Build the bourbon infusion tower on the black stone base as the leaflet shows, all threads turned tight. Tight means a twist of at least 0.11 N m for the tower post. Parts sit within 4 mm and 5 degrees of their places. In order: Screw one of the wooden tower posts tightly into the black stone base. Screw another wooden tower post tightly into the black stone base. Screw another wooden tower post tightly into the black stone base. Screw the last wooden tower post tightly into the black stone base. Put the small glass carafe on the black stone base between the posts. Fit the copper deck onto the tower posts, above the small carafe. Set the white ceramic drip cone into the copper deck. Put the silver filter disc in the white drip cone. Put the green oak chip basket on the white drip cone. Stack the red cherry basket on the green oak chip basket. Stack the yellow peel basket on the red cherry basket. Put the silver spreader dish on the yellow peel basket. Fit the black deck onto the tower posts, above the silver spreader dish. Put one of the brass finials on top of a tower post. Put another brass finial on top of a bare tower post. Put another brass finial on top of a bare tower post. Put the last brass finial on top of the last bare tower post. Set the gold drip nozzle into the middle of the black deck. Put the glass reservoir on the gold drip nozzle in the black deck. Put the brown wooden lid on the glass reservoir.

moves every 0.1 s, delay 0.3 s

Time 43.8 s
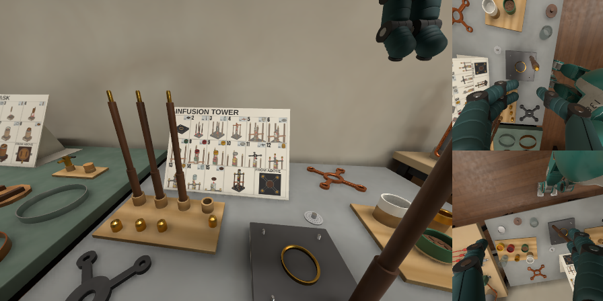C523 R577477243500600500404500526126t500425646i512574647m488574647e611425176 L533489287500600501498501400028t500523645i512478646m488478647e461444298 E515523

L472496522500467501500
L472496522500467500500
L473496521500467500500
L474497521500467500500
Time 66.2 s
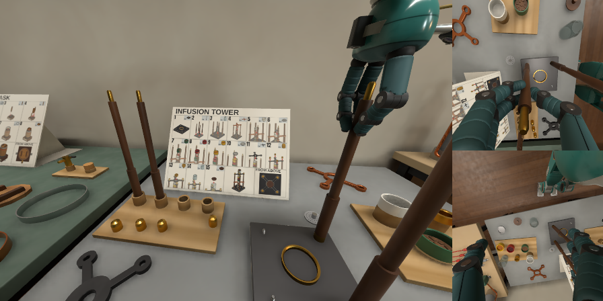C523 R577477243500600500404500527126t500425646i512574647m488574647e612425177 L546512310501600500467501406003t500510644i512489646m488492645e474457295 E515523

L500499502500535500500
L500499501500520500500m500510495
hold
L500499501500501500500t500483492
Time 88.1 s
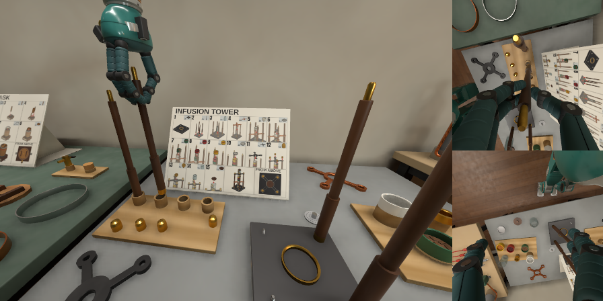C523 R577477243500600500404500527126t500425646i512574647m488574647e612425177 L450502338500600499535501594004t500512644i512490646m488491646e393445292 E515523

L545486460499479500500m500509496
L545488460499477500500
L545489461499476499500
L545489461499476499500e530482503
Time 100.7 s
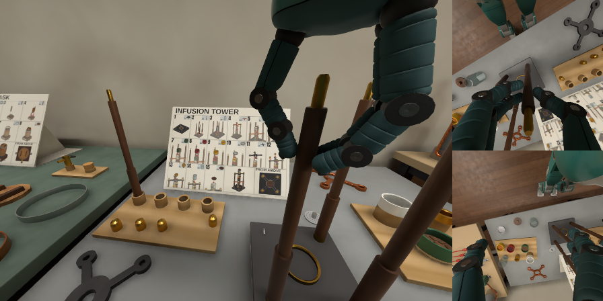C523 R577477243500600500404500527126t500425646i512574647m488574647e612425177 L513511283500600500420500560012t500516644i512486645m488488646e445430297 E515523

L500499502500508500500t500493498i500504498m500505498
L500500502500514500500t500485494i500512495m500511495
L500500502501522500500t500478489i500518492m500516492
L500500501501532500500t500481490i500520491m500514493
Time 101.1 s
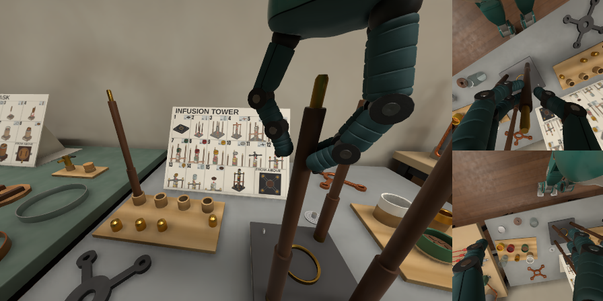C523 R577477243500600500404500527126t500425646i512574647m488574647e612425177 L513511285501600499422501563013t500518645i512486647m488490647e443431297 E515523

L501499501500542500500t500482491i500522490m500508497
L502499501500551500500t500487494i500519492m500499501
L502499501501556500500t500488495m500498502
L502499501501558500500t500486493i500521491m500501500
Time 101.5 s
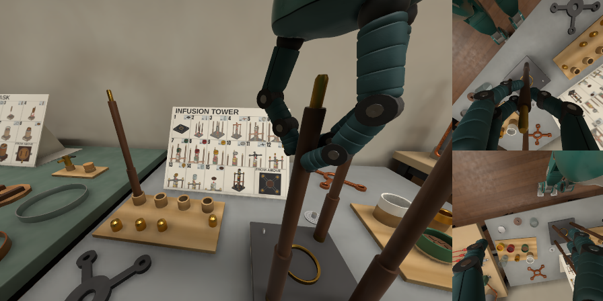C523 R577477243500600500404500527126t500425646i512574647m488574647e612425177 L513512285501600500446501584000t500510643i512486646m488501641e443433298 E515523

L501500501501559500500t500485492i500523490m500503499
L501500500501559500500
L501500500501559500500e501508503
L501500501501559500500t500487493m500502500
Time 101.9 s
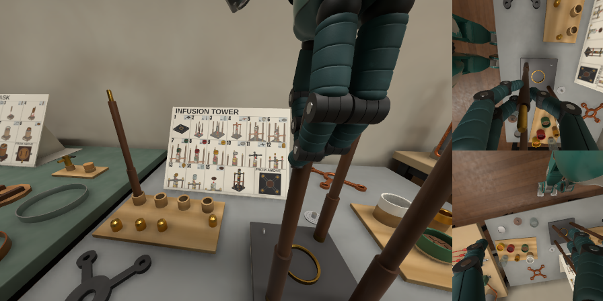C523 R577477243500600500404500527126t500425646i512574647m488574647e612425177 L514511285501600499523500597000t500509643i512486647m488500643e443439301 E515523

L500499501501559500500t500487494i500522491
L500499501501559500500t500488494m500501501
L500500501501559500500i500521491m500500501
L500500501501559500500t500489495i500517493m500498501
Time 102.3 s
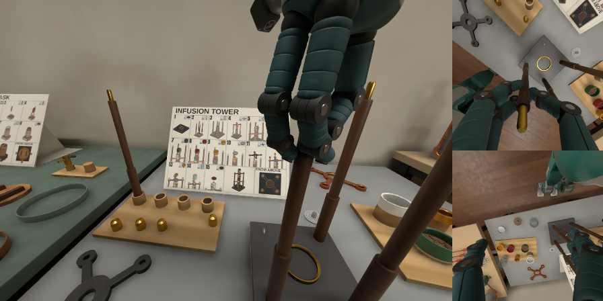C523 R577477243500600500404500527126t500425646i512574647m488574647e612426177 L514511284501600499590500544000t500509643i512486647m488500643e443443303 E515523

L501500502501559500500t500490496i500516494m500497502
L501501502500559500500t500492496i500515494m500496502
L501501502500559500500t500493496i500514494m500495502e498507501
L501500502500559499500t500494497i500513495m500494503
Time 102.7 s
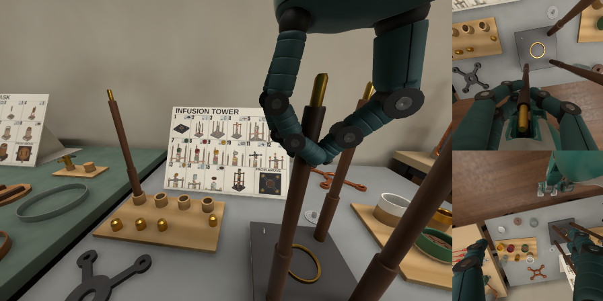C523 R577477243500600500404500527126t500425646i512574647m488574647e612426177 L514511284500600500591500459000t500510644i512487647m488501643e443448304 E515523

L501500503501559499500t500494497i500514494m500493503
L501501503501559500500t500493497i500515494
L502500502501559500500t500492497
L503500502500559499500
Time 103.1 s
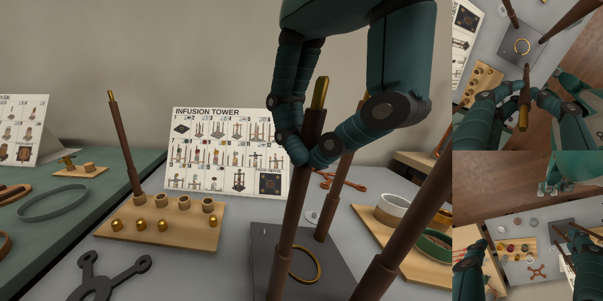C523 R577477243500600500404500526126t500425646i512574647m488574647e612425177 L513512283500600500526500404000t500511644i512487647m488501643e443452305 E515523

L502500502500559499500
L502500502500559500500
L502500501501558500500
L502500501501550500500i500512495
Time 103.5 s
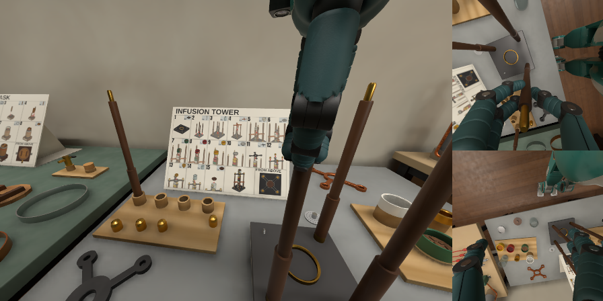C523 R577477243500600500404500527126t500425646i512574647m488574647e612425177 L512512284500600500443500418000t500512644i512488647m488500644e442456305 E515523

L502500501500538500500
L502500500500522500500
L502500500
hold
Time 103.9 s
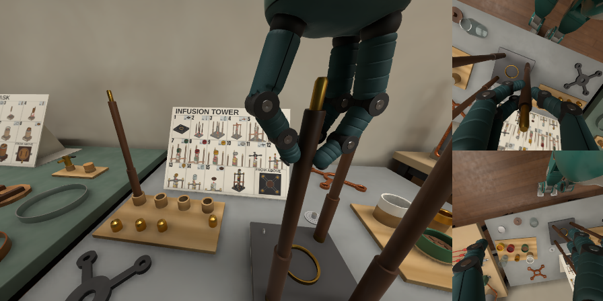C523 R577477243500600500404500527126t500425646i512574647m488574647e612425177 L512512284500600500401500486001t500512644i512488647m488499644e442459306 E515523

hold
L503500500500498500500t500496498i500506497m500498501
L503500499500495500500t500501500i500501500m500501500
L503500499500489499500t500501500i500498500m500498500e501495500
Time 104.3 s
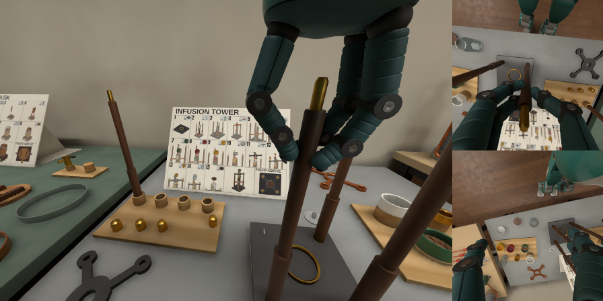C523 R577477243500600500404500527126t500425646i512574647m488574647e612425177 L512512285500600500400500506002t500512644i512488647m488498645e442460306 E515523

L503500499500483499500t500502500i500497500m500496500
L502500499499473500500t500502500i500496500m500494501
L502500498499464500500t500502500i500496500m500495501
L501500498500455500500t500502499
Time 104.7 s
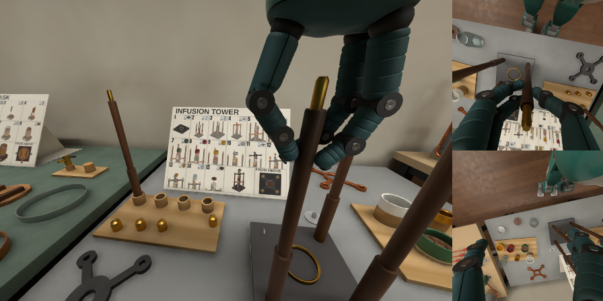C523 R577477243500600500404500527126t500425646i512574647m488574647e612425177 L513512285501600500400501495005t500515645i512487647m488498644e442459306 E515523

L501500498500448500500m500498500
L501500499499445500500t500500499e500491498
L501500499499444500500
L501500499500444500500t500499500m500501499
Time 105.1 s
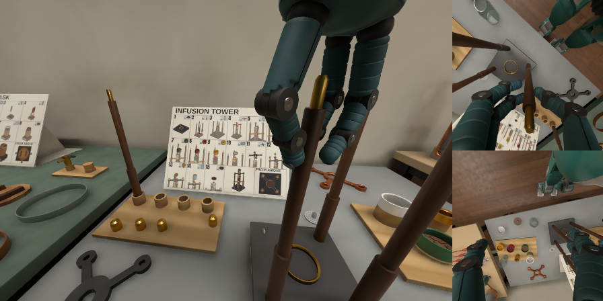C523 R577477243500600500404500527126t500425646i512574647m488574647e612425177 L513511284500600500419500441014t500519645i512483647m488492645e443457305 E515523

L501501499500444500500
L501500499500444499500t500497500
L501500499500444499500m500504498e499490498
L500500499499444500500m500506498
